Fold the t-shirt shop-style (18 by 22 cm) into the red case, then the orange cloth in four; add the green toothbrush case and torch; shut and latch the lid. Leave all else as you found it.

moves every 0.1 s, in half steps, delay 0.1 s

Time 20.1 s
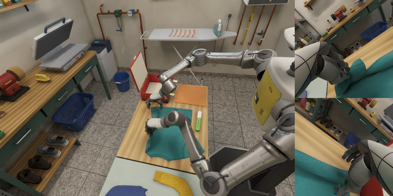C542 R495718456500600500403500526078t511504634i525597635m506598635r489598632e583650508 L488710399477597506594524475000t517459635i526445636m509446636r489449632e557692311

R487500472496500490500 Lt506457477
R487500472498500489500 Lt506457477
R487502472499500491500 Lt506457477
R489504471497500492500 Lt506457477
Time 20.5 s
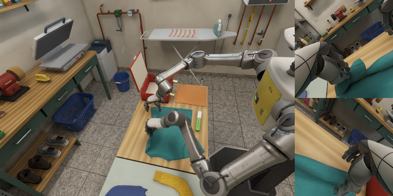C542 R492718450508600498404508526077t511504634i525597635m506598635r489598632e579650501 L488710399477597506594524475000t517459635i526445636m509446636r489449632e557692311

R489504471497500492500 Lt506457477
R490504473496500490500 Lt506457477
R491506475496500490500 Lt506457477
R495506477497500492500 Lt506457477
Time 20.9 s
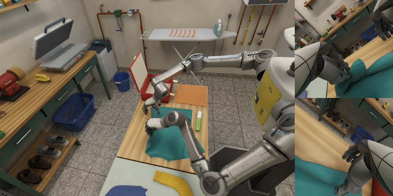C542 R490720444515599496405516526077t511504634i525597635m506598635r489598632e575651494 L488710399477597506594524475000t517459635i526445636m509446636r489449632e557692311

R496506479497500492500 Lt506457477
R498508482497500492500 Lt506457477
R500514486498500494500 Lt506457477
R502518489500500496500 Lt506457477
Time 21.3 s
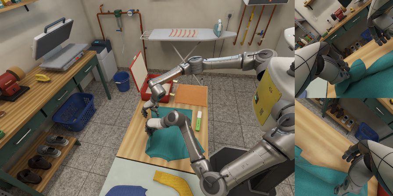C542 R488721439522597494406523525077t511504634i525597635m506598635r489598632e572652487 L488710399477597506594524475000t517459635i526445636m509446636r489449632e557692311

R505524490 Lt506457477
R508524490e501524487 Lt506457477
R511518491 Lt506457477
R515508493 Lt506457477
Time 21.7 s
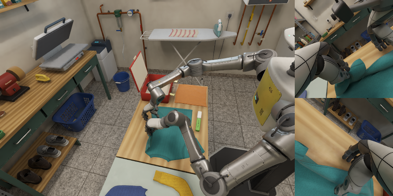C542 R489726437524597494406525525077t511504634i525597635m506598635r489598632e571655484 L488711399477597506594524475000t517459635i526445636m509446636r489449632e557692311

R518502495 Lt506457477
R523500495 Lt506457477
R525498494 Lt506457477
R529498494 L503498501t506457477
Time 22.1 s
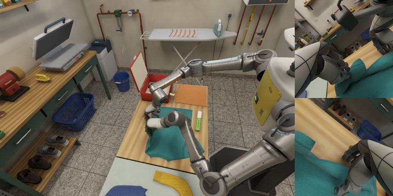C542 R492728436523597494406524525077t511504634i525597635m506598635r489598632e572656486 L488710399477597506594524475000t517459635i526445636m509446636r489449632e557692311

R533498496 Lt506457477
R533498496 Lt506457477
R528496496 Lt506457477
R521496499 Lt506457477
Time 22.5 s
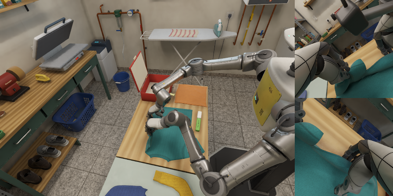C542 R498728434523597494406524525077t511504634i525597635m506598635r489598632e574657490 L488710399477597506594524475000t517459635i526445636m509446636r489449632e557692311

R512498500 Lt506457477
Lt506457477
Lt506457477
Lt506457477
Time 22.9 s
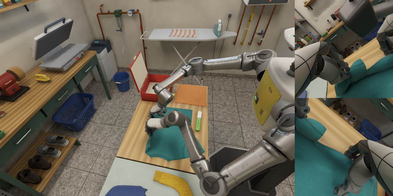C542 R501728434524597494406524525077t511504634i525597635m506598635r489598632e575656491 L488711399477597506594524475000t517459635i526445636m509446636r489449632e557692311

R504498502 Lt506457477
R505496508 Lt506457477
R508496516 Lt506457477
R510496524 Lt506457477
R514496529 Lt506457477
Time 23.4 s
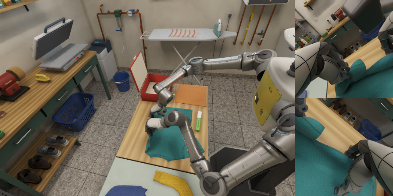C542 R501728436524597494406524525077t511504634i525597635m506598635r489598632e576656493 L488710399477597506594524475000t517459635i526445636m509446636r489449632e557692311

R515496531 Lt506457477
R513496532 Lt506457477
R512496530 Lt506457477
R512496530 Lt506457477
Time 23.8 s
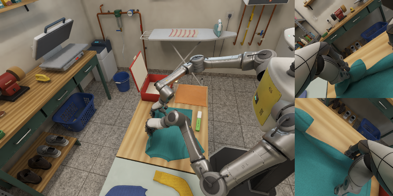C542 R504727442523597494406524525077t511504634i525597635m506598635r489598632e578656498 L488710399477597506594524475000t517459635i526445636m509446636r489449632e557692311

R512496530 Lt506457477
R510494531 Lt506457477
R510494531 Lt506457477
R510494531 Lt506457477
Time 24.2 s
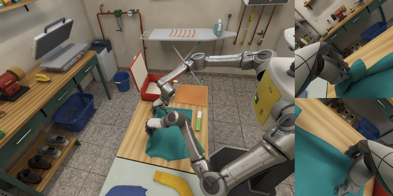C542 R506727448524597494406524525077t511504634i525597635m506598635r489598632e582655504 L488710399477597506594524475000t517459635i526445636m509446636r489449632e557692311

R512494530 Lt506457477
R512494530e516506518 Lt506457477
R510494531 Lt506457477
R509494530 Lt506457477
